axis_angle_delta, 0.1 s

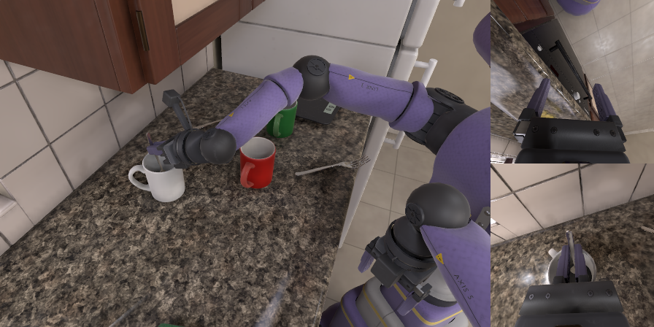R 548 -374 114, 56 -71 -42, -80 -59 -8, 7. L 276 35 82, 4 1 -100, -18 98 0, 68. Camera 564 167 548, -28 -68 -68, -93 37 1

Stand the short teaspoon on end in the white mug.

right position: 0.1 -0.2 -0.3; rotation: 0.87 0.50 0.06 1.0; gripper: 0.0
left position: 0.0 0.0 0.0
